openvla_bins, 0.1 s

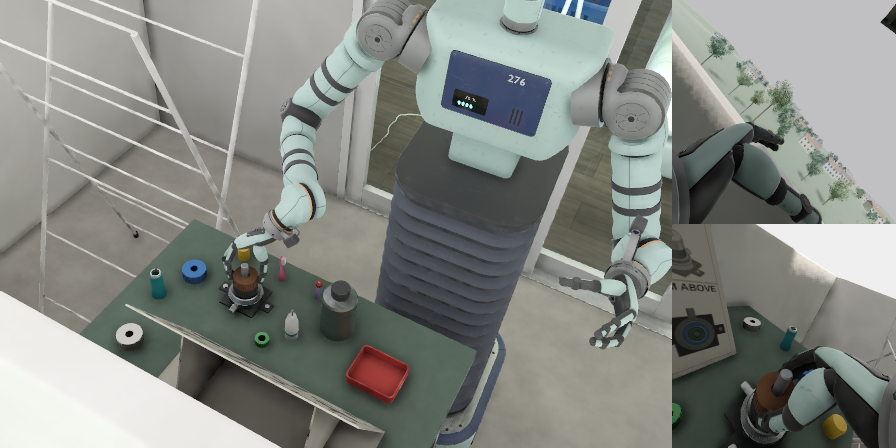R -184 105 1443, -14 92 38, -98 -18 9, 46, tips 13 8 105, 20 66 106, 6 67 105. L 347 119 1003, -95 4 -31, -25 -70 67, 81, tips 13 10 103, 18 -89 104, 3 -89 105. Base. Camera 1188, 6 -69 -72

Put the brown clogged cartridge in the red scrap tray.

128 128 128 128 128 128 93 128 133 127 128 126 128 128 126 127 128 128 128 128 128 128 255 128 128 128 128 128 128 128 128 128 128 128 128
